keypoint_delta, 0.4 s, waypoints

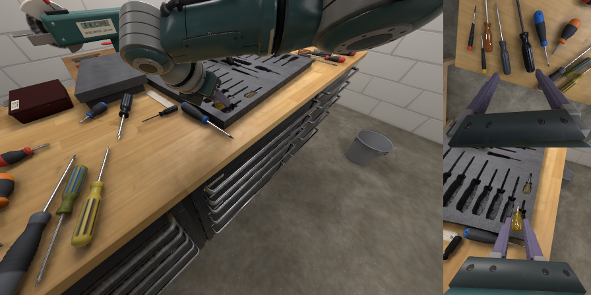R -3 215 351, 38 71 59, 84 0 -54, 25. L -414 159 -68, -3 100 8, 38 -6 92, 80. Camera 283, 0 76 66, 100 0 0

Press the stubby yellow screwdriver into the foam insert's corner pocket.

R507500524532500484514500479 L500500500
